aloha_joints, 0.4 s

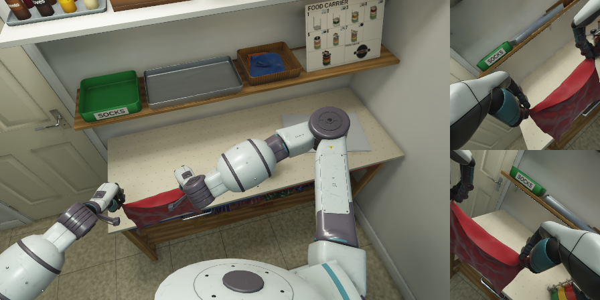R joints 115 28 -105 130 44 -80 100, 562 69 1095, 13 2 -99, 98 18 13, 0, tips 21 55 152, 31 64 154, 5 64 155. L joints 106 86 -96 134 55 -52 47, 560 331 1108, 13 -2 -99, -97 22 -14, 0, tips 20 -54 150, 30 -71 154, 6 -63 151. Torso joints 531. Base. Camera 46 22 2036, 57 -13 -81, -26 -97 -2
[1.851, 1.504, -1.668, 2.343, 0.964, -0.913, 0.824, 0.00, 0.020, -0.054, 0.150, 0.030, -0.071, 0.154, 0.006, -0.063, 0.151, 1.999, 0.493, -1.838, 2.266, 0.771, -1.403, 1.741, 0.00, 0.021, 0.055, 0.152, 0.031, 0.064, 0.154, 0.005, 0.064, 0.155, 0.531, 0.000, 0.000, 0.000]

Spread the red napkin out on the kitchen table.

[1.811, 1.501, -1.685, 2.343, 0.952, -0.911, 0.825, 0.00, 0.024, -0.070, 0.144, 0.029, -0.054, 0.148, 0.006, -0.061, 0.151, 1.958, 0.481, -1.857, 2.263, 0.762, -1.405, 1.747, 0.00, 0.025, 0.078, 0.142, 0.029, 0.050, 0.148, 0.006, 0.055, 0.150, 0.531, 0.000, 0.000, 0.000]
